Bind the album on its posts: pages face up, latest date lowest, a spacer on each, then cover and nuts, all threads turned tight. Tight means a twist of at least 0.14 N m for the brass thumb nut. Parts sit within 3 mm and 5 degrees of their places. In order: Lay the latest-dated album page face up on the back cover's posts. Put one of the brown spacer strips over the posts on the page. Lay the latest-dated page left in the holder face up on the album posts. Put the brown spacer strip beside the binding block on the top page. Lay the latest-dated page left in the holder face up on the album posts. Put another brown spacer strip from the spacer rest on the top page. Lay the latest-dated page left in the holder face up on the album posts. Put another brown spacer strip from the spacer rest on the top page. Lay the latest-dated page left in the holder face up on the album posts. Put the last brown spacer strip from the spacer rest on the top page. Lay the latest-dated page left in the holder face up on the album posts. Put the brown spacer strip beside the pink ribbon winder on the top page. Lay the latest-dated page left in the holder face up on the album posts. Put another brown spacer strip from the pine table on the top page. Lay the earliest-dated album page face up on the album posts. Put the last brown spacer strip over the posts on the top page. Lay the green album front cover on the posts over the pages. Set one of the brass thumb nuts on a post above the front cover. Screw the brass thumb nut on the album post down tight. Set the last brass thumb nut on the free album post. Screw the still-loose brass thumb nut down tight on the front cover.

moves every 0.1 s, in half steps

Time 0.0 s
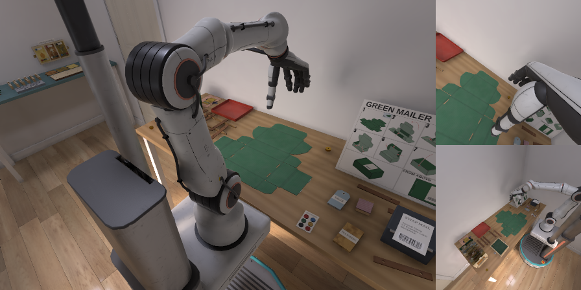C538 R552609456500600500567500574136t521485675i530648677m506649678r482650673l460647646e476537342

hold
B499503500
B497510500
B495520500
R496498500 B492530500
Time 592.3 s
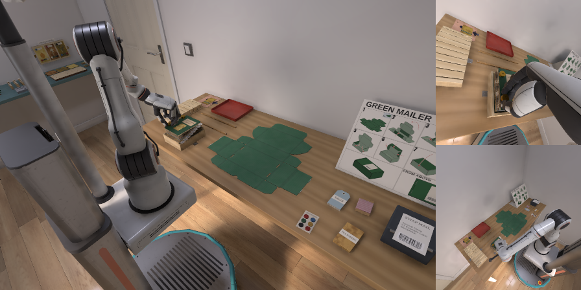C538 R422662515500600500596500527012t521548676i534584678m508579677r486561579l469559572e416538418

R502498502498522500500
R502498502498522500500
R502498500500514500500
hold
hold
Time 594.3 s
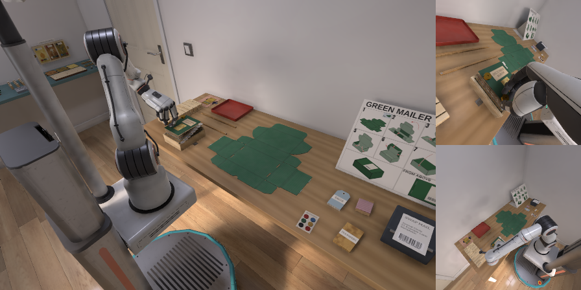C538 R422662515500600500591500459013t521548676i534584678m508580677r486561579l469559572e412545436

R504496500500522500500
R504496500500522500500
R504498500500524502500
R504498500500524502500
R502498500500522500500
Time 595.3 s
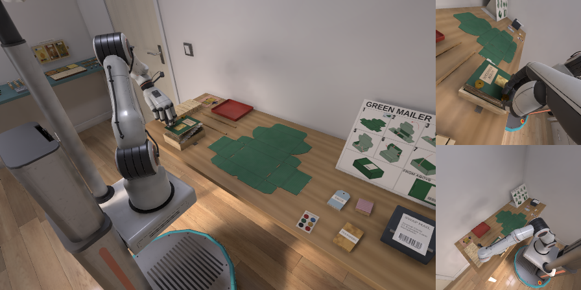C538 R422662515500600500566500425013t521548676i534584678m508580677r486561579l469559572e413550445

R504498500500524502500
R504498500500522500500
R502498500500522500500
R504496500500524500500
R504496500500524500500i496481493m500490496
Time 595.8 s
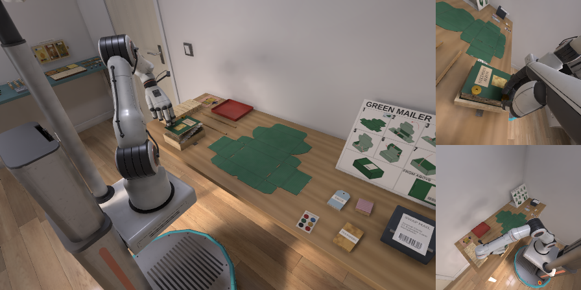C538 R422662515500600499547499412013t521548676i534584678m508580677r486561579l469559572e415552449

R504496498502522502500
R504498498502522502500
R504498500500524500500
R502498500500524500500
R504498500500522500500
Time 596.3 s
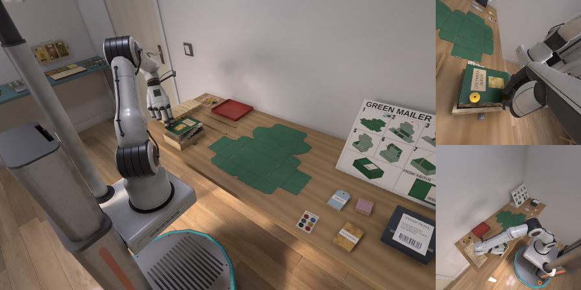C538 R422662515500600499527499404013t521548676i533584678m509580678r486561579l469559572e417554452

R504496500502522502500
R504496500502522502500
R504496498502522500500
R504498498500524500500
R502498498500524500500
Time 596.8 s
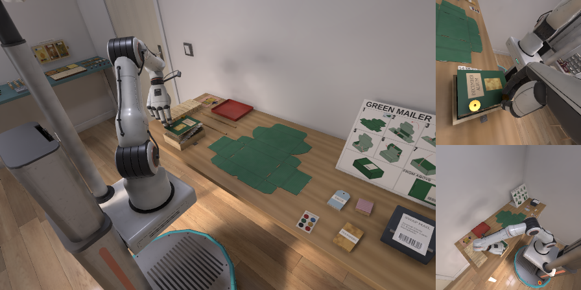C538 R422662515500600499506499400013t521548676i533584678m509580678r486561579l469559572e420555453

R504496500500522502500
R504496498502522502500
R504496498502522500500
hold
hold
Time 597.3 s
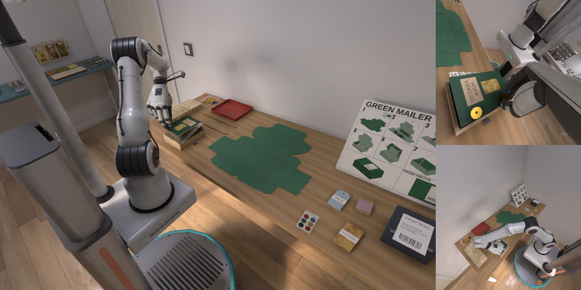C538 R422662515500600499490499401013t521548676i533584678m509580678r486561579l469559572e422556454

R502498498
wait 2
Rt505524492i498485495m500492497
R502496498500502500500t501508498i499495499m500497499
Rt500499500i500501500m500501500
R504498498t500499500m500501500
Rt500499500i500502500m500502500
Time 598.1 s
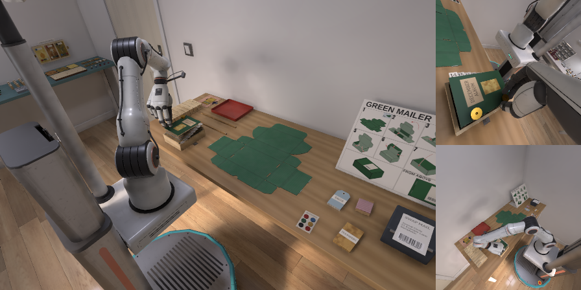C538 R422662515500600499489499401018t520545677i533586678m509582679r486561579l469559572e422556454

Rt500499500i500502500m500502500
Rt500496499i500505499m500506499r500499502l500499502
Rt501496500i500503500m500508499r500496504
R500498498t501498500r500497508l501497507
Rt501501500m500503500r500499506l501498505
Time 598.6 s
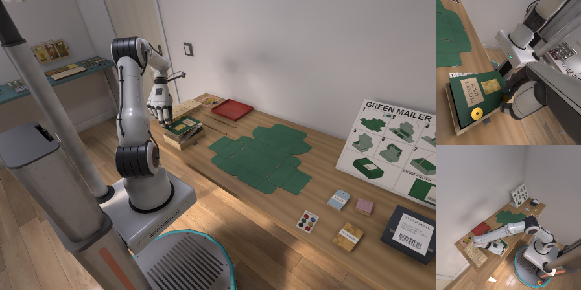C538 R422662515500600499489499401028t521542677i533590678m509591678r486557586l469557577e422556454

R500498498500498500500m500499500r500500504l502497505
R500498498502494500500t500501500m500499500r500500503l501498504
R500496498502486500500r500500503
R500496496502466500500r500500503
R500498496500446500500r500500503l500501502
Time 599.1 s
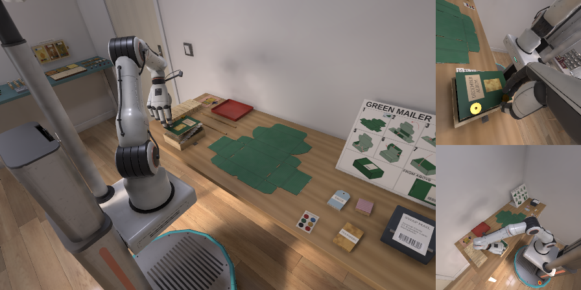C538 R422662515500600501508501400026t521543676i533590678m509590678r486557591l470554582e420555453

R500498496500424500500r500500503
R502498498500406498500l500501502
R502498496500398498500
R500498496500396498500
R502496496502398498500
